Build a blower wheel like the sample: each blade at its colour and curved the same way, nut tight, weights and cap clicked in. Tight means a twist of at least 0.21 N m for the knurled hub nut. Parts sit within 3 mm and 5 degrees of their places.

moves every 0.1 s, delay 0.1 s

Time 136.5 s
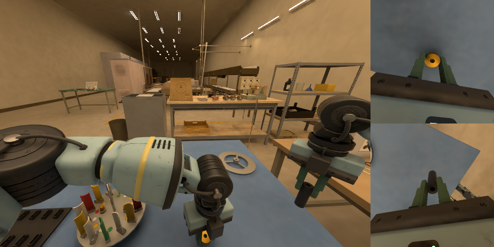C521 R578573312500600501560501420021e630539259 L511601299500600501596500529030e436530287

R466490497 L477458499499500500500
R455488496e478485524 L463467498e465481491
R450487496e473482526 L453478498e455485489
R449486496499500500500e470484527 L448486497
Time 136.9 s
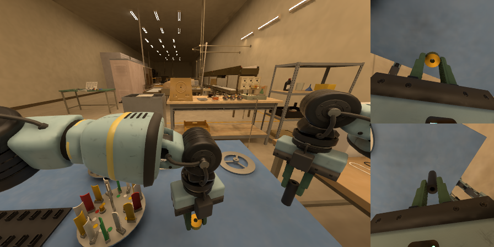C521 R559568311500600502560501420021e622534269 L497585299500600500596499529030e421522283

R450486496e467484526 L447489497
R450486497e465483524 L447489498
R449486497 L447489498
R449486496 L447489497
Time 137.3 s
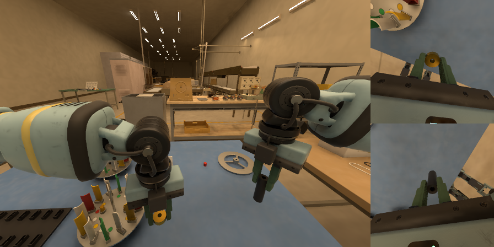C521 R540563309500600501560500420021e606527279 L477581298501600500596499529030e399521275

R449486496 L447489497
R450486496500500500500 L448489497
R450486496e455482511 L447489497
R450486496 L447489497
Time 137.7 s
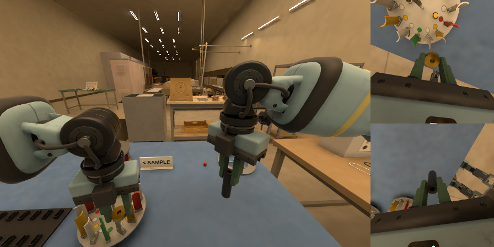C521 R517557307500600500560500420021e587520286 L454576296500600500596499529030e381524263

R449485496 L447489497e468507467
R449486496 L448489497e471506466
R450489496 L448492497
R454493497 L452497498
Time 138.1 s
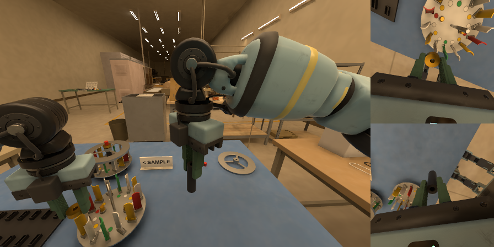C521 R492551305500600500560500420021e566515288 L428571295500600501596500529030e367528248

R467502498 L466505498
R482509499 L482510499
R494508500 L494508500
hold
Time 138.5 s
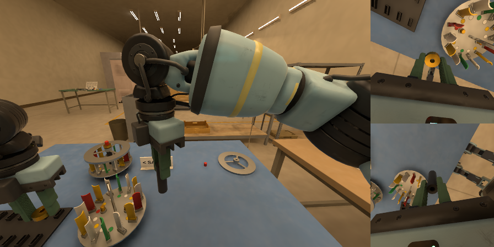C521 R483552304500600501560500420021e557515288 L418574294500600500596500529030e363533242

R500500500499500500500 L500500500
hold
hold
B501500501
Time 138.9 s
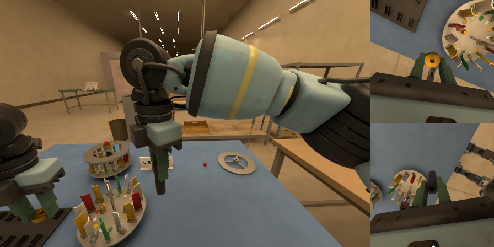C521 R483552304500600500560500420021e557515288 L418574294500600501596500529030e363533242

B506502510
B515507527
B524511544
B530514556
